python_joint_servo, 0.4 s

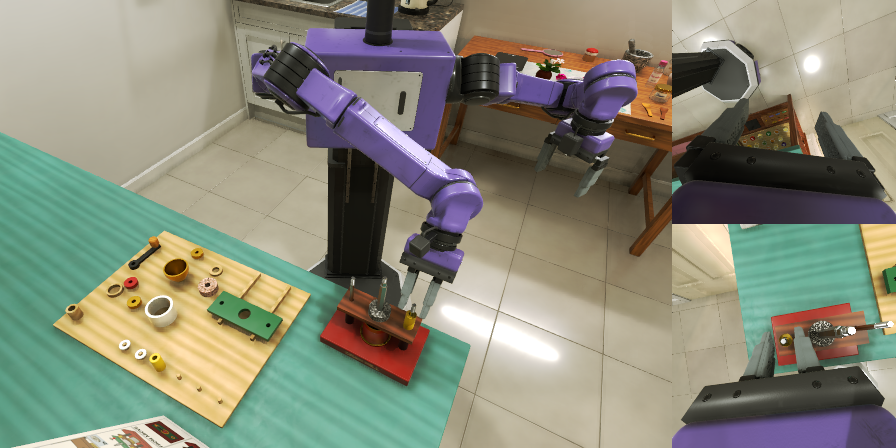R joints 116 -12 53 70 -57 -81 -51, 578 54 970, 44 -24 -87, -48 -88 0, 30. L joints 134 113 71 137 -15 -159 37, 291 410 1051, 0 0 -100, 87 50 0, 94. Torso joints 759. Base. Camera 978 -98 1553, -72 1 -69, 0 100 2
right.servo_j([2.020, -0.210, 0.922, 1.229, -0.992, -1.421, -0.896])
right.gripper.move(0.030)
left.servo_j([2.338, 1.973, 1.237, 2.391, -0.268, -2.766, 0.652])
left.gripper.move(0.094)
torso.move(0.759)
base.move(0.000, 0.000, 0.000)

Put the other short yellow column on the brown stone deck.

right.servo_j([2.135, -0.035, 0.946, 1.296, -0.909, -1.520, -0.922])
left.servo_j([2.336, 1.969, 1.240, 2.390, -0.265, -2.766, 0.654])
